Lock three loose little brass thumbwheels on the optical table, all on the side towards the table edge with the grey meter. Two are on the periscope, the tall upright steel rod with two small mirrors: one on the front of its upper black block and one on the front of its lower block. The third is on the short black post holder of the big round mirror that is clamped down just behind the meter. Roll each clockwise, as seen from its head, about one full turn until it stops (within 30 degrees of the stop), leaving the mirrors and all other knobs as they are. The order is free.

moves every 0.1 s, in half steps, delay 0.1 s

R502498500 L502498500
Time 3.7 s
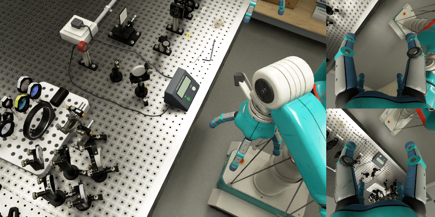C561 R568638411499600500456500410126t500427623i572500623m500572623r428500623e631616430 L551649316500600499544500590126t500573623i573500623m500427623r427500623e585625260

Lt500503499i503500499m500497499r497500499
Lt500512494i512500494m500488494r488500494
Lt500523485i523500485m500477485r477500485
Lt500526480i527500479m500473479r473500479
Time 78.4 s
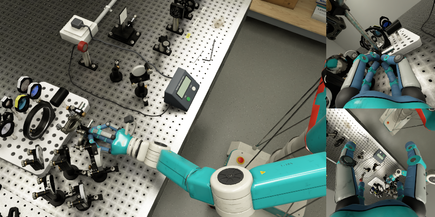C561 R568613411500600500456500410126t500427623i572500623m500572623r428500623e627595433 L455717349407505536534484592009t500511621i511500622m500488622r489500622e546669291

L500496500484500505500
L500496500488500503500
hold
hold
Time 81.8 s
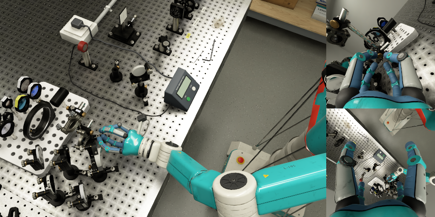C561 R568613411500600500456500410126t500427623i572500623m500572623r428500623e627595433 L465716348406504533533499594024t500518623i518500623m500481623r482500623e547665285

L528490502535496488500e503498486
L528490502535496490500e503498490
L526488504535496490500e505502486
L524486504535496490500e505504486
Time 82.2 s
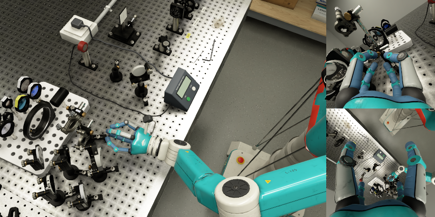C561 R568613411500600500456500410126t500427623i572500623m500572623r428500623e627595433 L471714348405504531528468591024t500518623i518500623m500481623r482500623e548665282

L524488504535496488500
L522486503535496488500
L522488503533496490500
L522486503533496490500
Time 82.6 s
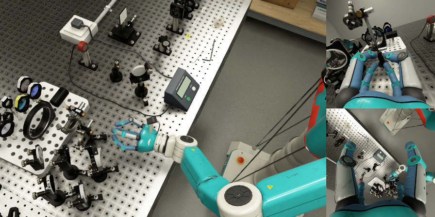C561 R568613411500600500456500410126t500427623i572500623m500572623r428500623e627596432 L475712349404504529522447582024t500518623i518500623m500481623r482500623e549666280

L520484503535496490500
L518484503535496488500
L518484505535494488500
L518482505535494490500
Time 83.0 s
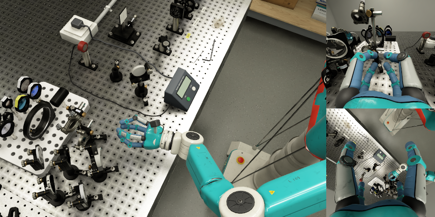C561 R568613411500600500456500410126t500427623i572500623m500572623r428500623e627596432 L479709350404506526513423563024t500518623i518500623m500481623r482500623e550666277

L518482505533496490500
L516480503533496490500
L516480503535496488500
L516480503535496488500
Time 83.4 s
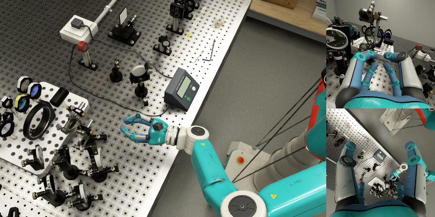C561 R568613411500600500456500410126t500427623i572500623m500572623r428500623e627596432 L482705351403507525505411545024t500518623i518500623m500481623r482500623e551667275

L514478505533496490500
L512478505529496492500
L510482503525498492500
L506490500514498495500
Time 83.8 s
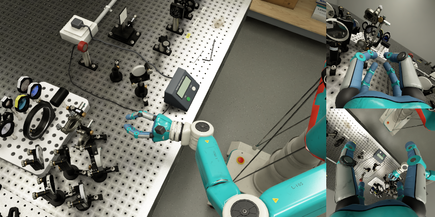C561 R568613411500600500456500410126t500427623i572500623m500572623r428500623e627596432 L484702352403509524497403524024t500518623i518500623m500481623r482500623e551667274

hold
hold
hold
Lt500503501i504500501m500497501r496500502
Lt500516505i520500505m500485505r483500504
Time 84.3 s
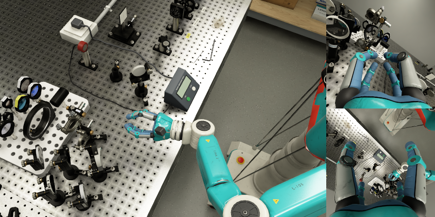C561 R568613411500600500456500410126t500427623i572500623m500572623r428500623e627596432 L484702352403509524496403522024t500519623i519500623m500481623r481500623e551668274

Lt500533505i552500500m500465505r448500500
L502496500t500543501i568500487m500454500r432500488
Lt500537496i557500482m500460495r442500482
Lt500524494
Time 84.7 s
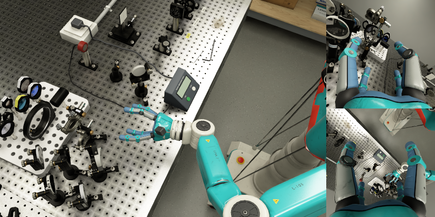C561 R568613411500600500456500410126t500427623i572500623m500572623r428500623e627596432 L484701352403509524496403522117t500566626i587500616m500435626r414500616e551668274

Lt500511496i515500490r486500490
Li506500495r493500494
Lr496500497
Lt500497500m500503500
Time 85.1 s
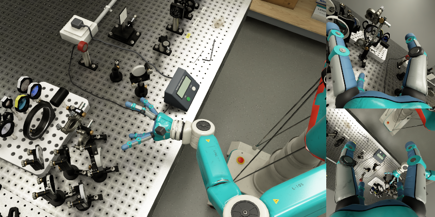C561 R568613411500600500456500410126t500427623i572500623m500572623r428500623e627596432 L484701352403509524496403522126t500572623i595500610m500428623r405500609e551668274

L500492498502500500500t500486500m500512500
L498486496504500500500m500512500
L496480496504500500500t500489500m500511500
L494478494504500500500t500494500m500511500
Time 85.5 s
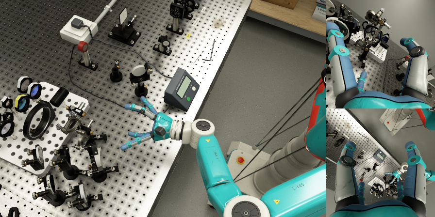C561 R568613411500600500456500410126t500427623i572500623m500572623r428500623e627596432 L484699351403509524496402520105t500559623i595500610m500440623r404500608e552667273

L494476494504502500500t500495500m500512500e500482494
L494476494506502500500t500496500m500511500
L492476493506500500500t500495500m500511500
L490480493504500498500t500493500m500512500
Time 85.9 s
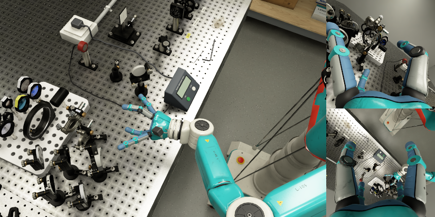C561 R568613411500600500456500410126t500427623i572500623m500572623r428500623e627596432 L482695350403508525496401517086t500553623i595500610m500453623r404500608e552663272

L488480493504500498500t500492500m500512500
L488480493506500500500t500492500m500512500
L486480493506500500500t500492500m500512500
L486482493506500500500t500490500m500513500
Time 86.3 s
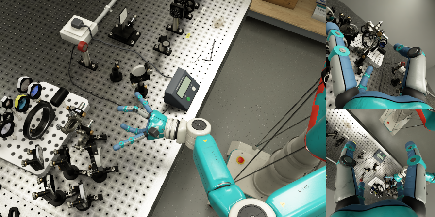C561 R568613411500600500456500410126t500427623i572500623m500572623r428500623e627596432 L479691349403507525496401513062t500543623i595500610m500467623r404500608e552662271

L486482493506502500500t500488500m500513500
L484484495506502500500t500488500m500511500
L482484495506500500500t500488500m500506500
L482486495504500498500t500488500m500504500
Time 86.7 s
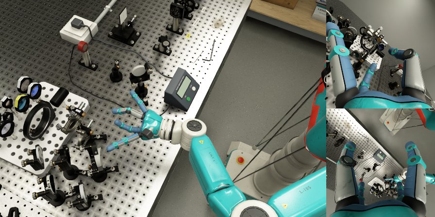C561 R568613411500600500456500410126t500427623i572500623m500572623r428500623e627596432 L475688348404506526496400508036t500529623i595500610m500480624r404500608e552661270

L482490495504500498500t500496500m500504499
L482490495504500500500t500495498i500500499m500510496r502500502
L482492497504502500500t500495500i501500499m500501500r500500501
L480492497504500500500t500494498i501500499m500506497r501500501
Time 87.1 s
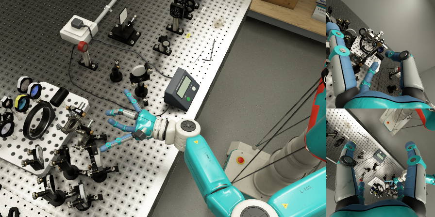C561 R568613411500600500456500410126t500427623i572500623m500572623r428500623e627596432 L471687347404506527495400505021t500521622i594500611m500486622r404500609e552660270

L480492499504500500500t500500501m500496502r500500499
L480494499504500500500t500499500i503500497m500497501r499500499
L480494499t500500501
L480496499502500498500
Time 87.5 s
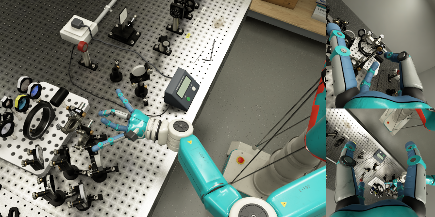C561 R568613411500600500456500410126t500427623i572500623m500572623r428500623e627596432 L466686347404505527495400503022t500519623i594500610m500483623r406500610e552661272

L480496501i503500497
L480498501502500500500m500499500
L482498503
L486498501
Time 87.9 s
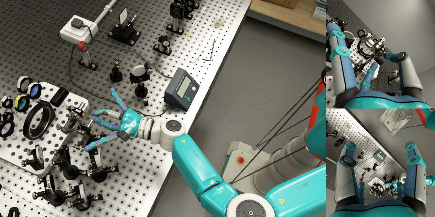C561 R568613411500600500456500410126t500427623i572500623m500572623r428500623e627596432 L461686347404506527495400501022t500518623i594500610m500482623r405500610e551662274

L490496501
L494496502
hold
L500496500
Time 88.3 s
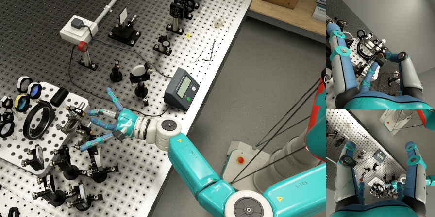C561 R568613411500600500456500410126t500427623i572500623m500572623r428500623e627596432 L459686348404505527495400501023t500518623i594500610m500482623r405500610e550662275

hold
hold
L492496499
L484496501
L482498503502500500500
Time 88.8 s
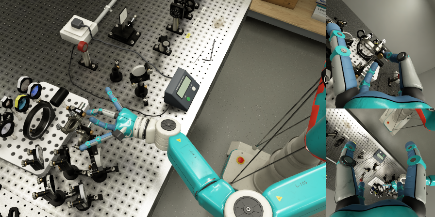C561 R568613411500600500456500410126t500427623i572500623m500572623r428500623e627596432 L457686348404505527495400501023t500518623i594500610m500482623r405500610e550662276

L486498503504500498500
L492498503
L496496502
hold
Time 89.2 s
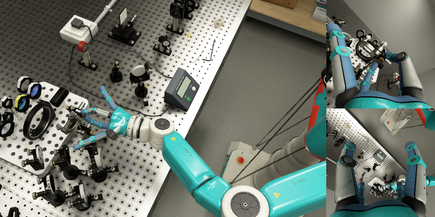C561 R568613411500600500456500410126t500427623i572500623m500572623r428500623e627596432 L455686349404506527494400500023t500518623i594500610m500482623r405500610e549663278

hold
hold
L502496498t500495500i502500498m500505500r499500499
L502496496
Lt500495500m500505500
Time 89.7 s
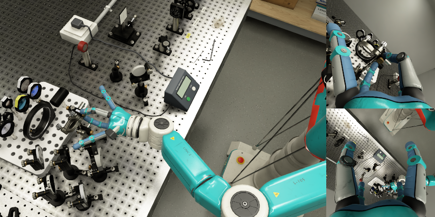C561 R568613411500600500456500410126t500427623i572500623m500572623r428500623e627596432 L455686348404506527494400500017t500515623i594500611m500485623r405500610e549663278

Lt500499500m500501500
Lt500495497i502500498m500508496r499500499
Lt500490494i499500500m500517490r502500501
Lt500484490i497500502m500525483r504500503
Lt500485490i496500503r505500504
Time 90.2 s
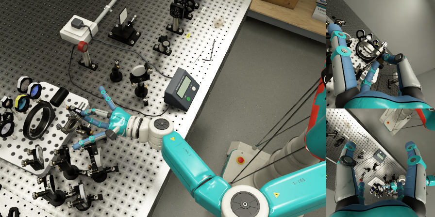C561 R568613411500600500456500410126t500427623i572500623m500572623r428500623e627596432 L455686348404506527494400500010t500511622i591500613m500488622r408500612e549663278

Lt500485490i496500503m500524484r504500503
Lt500490495i498500502m500516491r503500502
Lt500496498i499500501m500509495
Lt500499500m500506497
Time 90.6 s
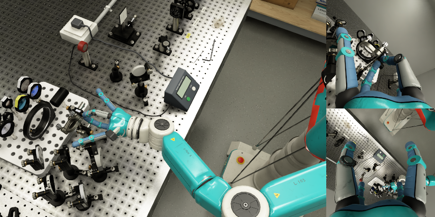C561 R568613410499600500456500410126t500427623i572500623m500572623r428500623e627596432 L455686348404506527494400500003t500507620i585500617m500491621r415500618e549663278

L498496504492502503500i502500499m500507496r497500498
L498496504475502508500t500498499m500509495
L498496504463502512500t500497499i502500498m500510495r495500497
L498496504459502511500t500496498m500511494
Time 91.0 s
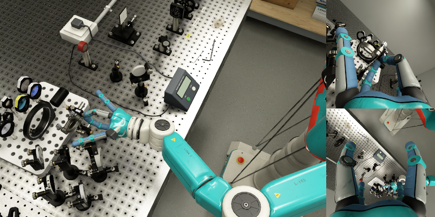C561 R568613410499600500456500410126t500427623i572500623m500572623r428500623e627596432 L455686348404505527498401511003t500507620i586500617m500490621r415500618e549662278

L498496504459502511500t500495498i503500498m500512493
L498496504459502511500t500494497m500514492
L498498504467502508500t500494496i503500498m500515491e495484510
Lt500493496m500516490
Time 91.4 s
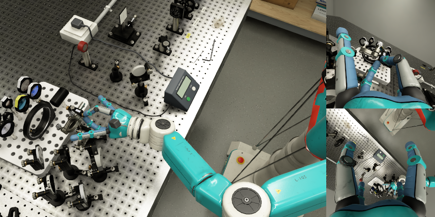C561 R568613410499600500456500410126t500427623i572500623m500572623r428500623e627596432 L455686348404505527507409541003t500507620i587500616m500490621r412500616e548658279

Lt500492495m500517489r501500500
L498498504498502500500t500491495i499500500m500518488r501500501
Lt500491494i499500501m500519487r503500502
Lt500490493i499500501m500520486r504500503
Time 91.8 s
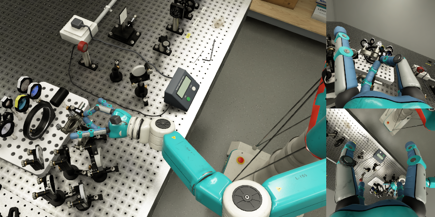C561 R568613410499600500456500410126t500427623i572500623m500572623r428500623e627595433 L455686348404505527507410543003t500507620i586500616m500490621r413500616e548657279

L498500504496500502500t500489493i496500502m500521485r503500502
L498498504488500503500i498500501
L498498504488502503500
hold
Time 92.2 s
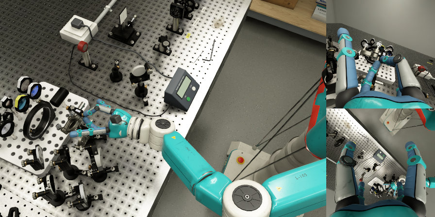C561 R568613410499600500456500410126t500427623i572500623m500572623r428500623e627595433 L455686347404505527509413548003t500507620i581500620m500491621r418500619e548657279

hold
L504500504498500500500r496500498
L510498503t500494496i506500496m500515490
L510498501t500503501i512500491m500502498r492500494
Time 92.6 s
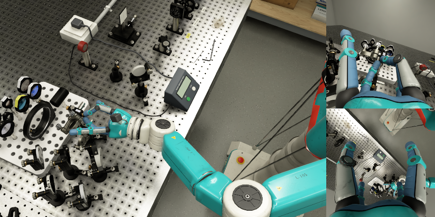C561 R568613411500600500456500410126t500427623i572500623m500572623r428500623e627595433 L455686347404505527509413549003t500507620i581500620m500491621r417500619e548657279

L510498503504502498500t500510503i511500492m500492502r488500491
L508498503529500492500t500511503i514500489m500490502
L502496498555496486500r493500494
L500500498567496483500i508500493m500495501
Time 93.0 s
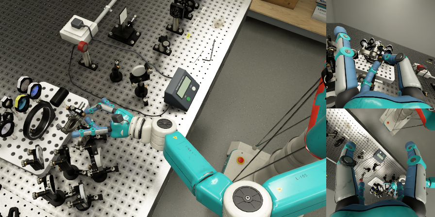C561 R568613411499600500456500410126t500427623i572500623m500572623r428500623e627595433 L456686348404505527505407536018t500516622i591500613m500485622r406500611e549659278

L502498498565498482500i503500497m500499501
L502498500541498489500r497500497
L502496500r498500498
L502496500
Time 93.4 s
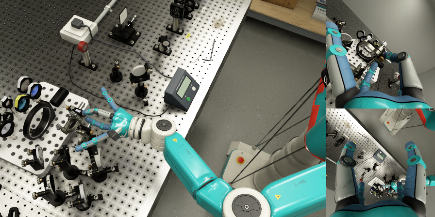C561 R568613411500600500456500410126t500427623i572500623m500572623r428500623e627595433 L456686348404506527494400499023t500518623i596500608m500482623r407500611e549663277

hold
Lr498500498
L496496502496500502500
L492498505494502504500r498500498
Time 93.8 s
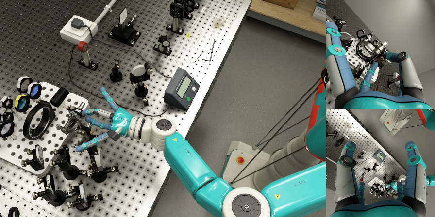C561 R568613411500600500456500410126t500427623i572500623m500572623r428500623e627595433 L456686348404505527495400500023t500518623i596500608m500482623r408500612e549663277

L492498505496502502500
L492498501498500500500r496500496
hold
hold
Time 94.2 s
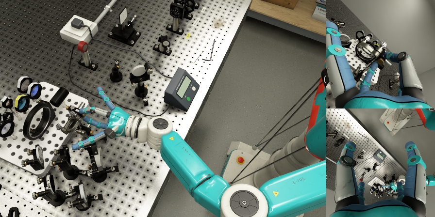C561 R568613411500600500456500410126t500427623i572500623m500572623r428500623e627595433 L454686349404505527495400503023t500518623i596500608m500482623r408500612e549663279

hold
Lt500496500m500506500
hold
Lt500496500
Lt500499500m500502499
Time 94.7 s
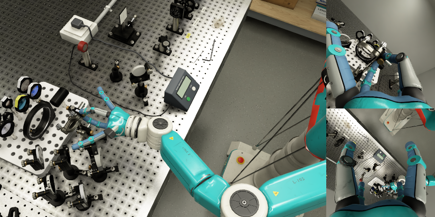C561 R568613411500600500456500410126t500427623i572500623m500572623r428500623e627595433 L454686349404505527495400503015t500515623i596500608m500486624r408500612e549663279

Lt500497498i499500501m500507496r496500497
Lt500493496i496500504m500514492r499500499
Lt500489493i495500504m500519488r502500502
Li495500504r506500504
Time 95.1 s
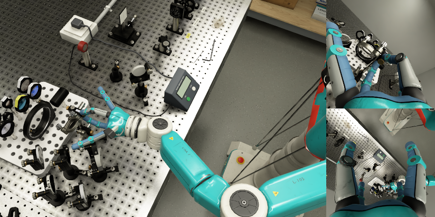C561 R568613411500600500456500410126t500427623i572500623m500572623r428500623e627595433 L454687349404506527495400503010t500512621i594500611m500489622r407500612e549663279

Lt500490495i495500504r505500504
Lt500495498i495500504m500512494r505500504
Lt500498500i494500504m500507497r506500504
Lt500498499i494500504r504500503
